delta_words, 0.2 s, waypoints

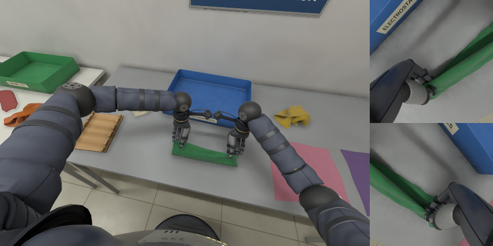R 195 588 287, -11 74 -66, 12 67 73, 0, tips 15 39 124, 21 50 126, 3 46 125, -12 47 121, -28 49 109. L -14 587 330, -20 74 -65, -21 -67 -71, 0, tips 15 -46 122, 20 -58 126, 4 -55 125, -12 -52 122, -28 -53 109. Base. Head 10 52. Camera 641, 0 79 61, 100 0 0

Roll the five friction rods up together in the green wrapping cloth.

R right 1 down 5 away 5 tipaway 0 open 1t503527487i498482492m502494497r500501501l500500500 L right 1 down 5 away 4 tipaway 0t503480490i500516494m500506497r500500500l500500500 B500500500 E500500
